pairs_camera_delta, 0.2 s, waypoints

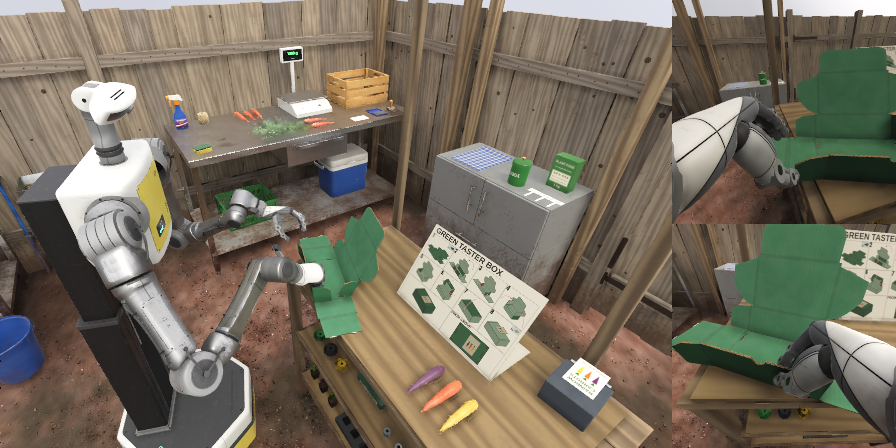R -89 191 1304, -11 43 90, 97 -14 19, 0, tips 17 42 133, 23 54 134, 4 55 135, -12 55 131. L -159 34 1445, 50 85 18, -79 53 -32, 57, tips 13 -14 134, 24 -88 135, 7 -87 135, -12 -88 131. Base. Camera 1822, 0 -82 -57

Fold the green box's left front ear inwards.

R: position x=-1 y=+4 z=+2 rotation rx=-0.5 ry=+0.1 rz=+1.0 thumb thumb_x=-2 thumb_y=+36 thumb_z=-19 index index_x=-3 index_y=-18 index_z=-9 middle middle_x=+1 middle_y=-12 middle_z=-6 ring ring_x=+2 ring_y=-9 ring_z=-4 | L: position x=+15 y=+50 z=+24 rotation rx=-1.2 ry=-1.8 rz=-1.8 grip=+1 thumb thumb_x=+0 thumb_y=+0 thumb_z=+0 index index_x=+0 index_y=+0 index_z=+0 ring ring_x=+0 ring_y=+0 ring_z=+0 | base forward=+1 left=+0 turn_left=+0.0
